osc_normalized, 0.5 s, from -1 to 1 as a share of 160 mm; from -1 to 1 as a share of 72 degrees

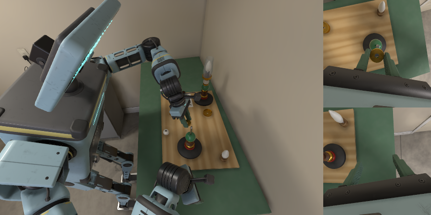R 502 -252 953, 40 8 -91, 16 -99 -1, 76. L 507 20 1012, 31 -16 -93, -45 -89 0, 35. Base. Camera 419 -413 1598, -3 68 -74, 100 -4 -8

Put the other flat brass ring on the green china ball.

[0.000, 0.000, 0.000, 0.000, 0.000, 0.000, -0.38, 0.069, -0.038, -0.022, 0.000, 0.000, 0.000, 0.46, 0.000, 0.000, 0.000]
